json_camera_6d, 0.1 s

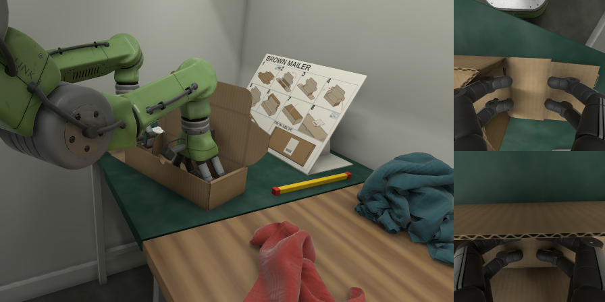R -67 85 761, -1 88 47, -76 -31 57, 12, tips 18 -15 126, 18 14 126, -18 17 130, -18 -17 131. L -259 -3 885, -3 95 32, -76 -23 60, 46, tips 19 31 130, 18 -30 131, -18 -30 130, -18 31 131. Base. Camera 371, 9 -92 -38
{"right": {"position": [-0.067, 0.085, 0.761], "rotation": [-0.652, 0.356, -0.670, -0.759, -0.312, 0.572], "gripper": 0.012, "thumb": [0.018, -0.015, 0.126], "index": [0.018, 0.014, 0.126], "middle": [-0.018, 0.017, 0.130], "ring": [-0.018, -0.017, 0.131]}, "left": {"position": [-0.259, -0.003, 0.885], "rotation": [-0.646, 0.225, -0.730, -0.763, -0.229, 0.604], "gripper": 0.046, "thumb": [0.019, 0.031, 0.130], "index": [0.018, -0.030, 0.131], "middle": [-0.018, -0.030, 0.130], "ring": [-0.018, 0.031, 0.131]}, "base": [0.000, 0.000, 0.000]}

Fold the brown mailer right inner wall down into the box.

{"right": {"position": [-0.069, 0.097, 0.762], "rotation": [-0.651, 0.360, -0.668, -0.759, -0.312, 0.572], "gripper": 0.019, "thumb": [0.018, -0.018, 0.130], "index": [0.018, 0.018, 0.130], "middle": [-0.018, 0.017, 0.130], "ring": [-0.018, -0.017, 0.131]}, "left": {"position": [-0.253, 0.008, 0.860], "rotation": [-0.644, 0.228, -0.731, -0.765, -0.229, 0.602], "gripper": 0.046, "thumb": [0.019, 0.031, 0.130], "index": [0.018, -0.031, 0.130], "middle": [-0.018, -0.031, 0.130], "ring": [-0.018, 0.031, 0.130]}, "base": [0.000, 0.000, 0.000]}
